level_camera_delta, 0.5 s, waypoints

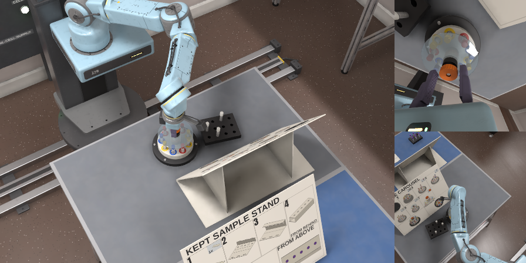R -35 1331 916, 0 100 0, -14 0 -99, 44. Camera 1445, 2 82 57, 100 -3 0

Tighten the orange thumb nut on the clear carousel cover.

R521500509500373500500
